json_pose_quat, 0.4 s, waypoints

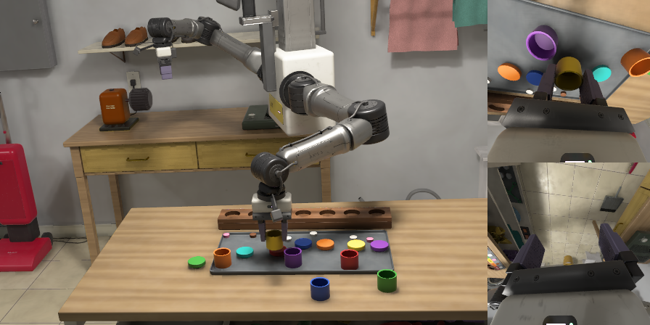R 453 -251 330, 0 0 -100, 0 -100 0, 94. L 273 727 76, 1 1 -100, 96 -29 0, 42. Base. Camera 546 2113 763, -14 -93 -33, -98 18 -8
{"right": {"position": [0.453, -0.251, 0.330], "rotation": [0.000, -1.000, 0.000, 0.000], "gripper": 0.094}, "left": {"position": [0.273, 0.727, 0.076], "rotation": [0.000, -0.802, -0.598, -0.004], "gripper": 0.042}, "base": [0.000, 0.000, 0.000]}

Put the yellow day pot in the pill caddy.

{"left": {"position": [0.159, 0.630, 0.090], "rotation": [-0.001, -0.802, -0.598, -0.002], "gripper": 0.037}}
